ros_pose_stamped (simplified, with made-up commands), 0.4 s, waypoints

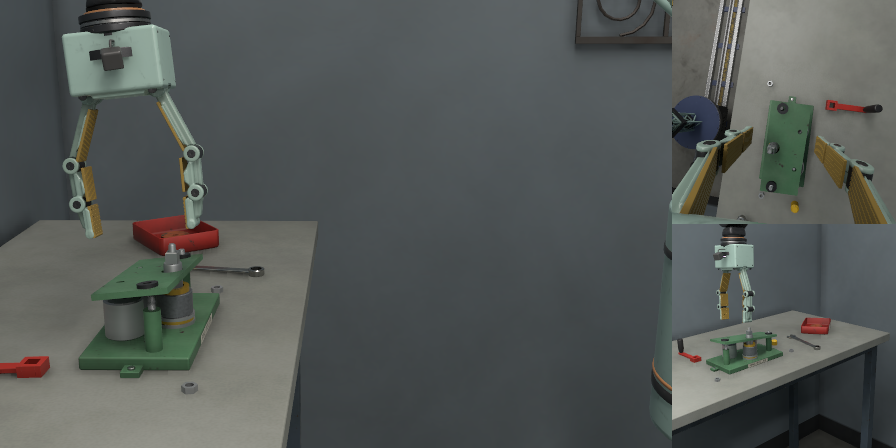R 610 -647 174, 3 15 -99, 58 -81 -10, 118. Base. Camera 1315 199 440, -78 -58 -25, -60 80 0
pose: {position: {x: 0.6103, y: -0.6468, z: 0.1742}, orientation: {x: -0.950, y: -0.303, z: -0.038, w: 0.067}}
gripper: {position: 0.1182}
base: {forward: 0.0000, left: 0.0000, turn_left: 0.000}

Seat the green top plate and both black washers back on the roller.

pose: {position: {x: 0.5813, y: -0.6748, z: 0.1492}, orientation: {x: -0.950, y: -0.303, z: -0.037, w: 0.067}}
base: {forward: 0.0003, left: 0.0003, turn_left: 0.000}
